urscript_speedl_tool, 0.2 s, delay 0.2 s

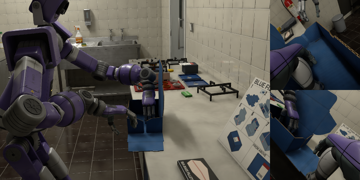R -63 485 1113, 33 94 12, 88 -35 33, 55, tips 15 12 124, 21 82 125, 4 82 125, -12 82 122. L 37 543 1351, 0 100 0, 0 0 100, 55, tips 15 -12 125, 21 -82 126, 4 -82 126, -13 -83 121. Base. Camera 1420, -1 28 96, 100 4 0

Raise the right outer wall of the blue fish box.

speedl(in_tool([0.044, -0.088, 0.060, -0.65, -0.01, 0.05]), a=5) # right
rq_move(109) # right
set_thumb([0.000, 0.000, 0.000]) # right
set_index([0.000, 0.000, 0.000]) # right
set_middle([0.000, 0.000, 0.000]) # right
set_ring([0.000, 0.000, 0.000]) # right
speedl(in_tool([0.000, 0.000, 0.000, 0.00, 0.00, 0.00]), a=5) # left
rq_move(112) # left
set_thumb([-0.001, -0.002, -0.005]) # left
set_index([0.000, -0.003, -0.006]) # left
set_middle([0.000, 0.000, 0.000]) # left
set_ring([0.000, 0.000, 0.000]) # left
set_base([0.000, 0.000, 0.00])
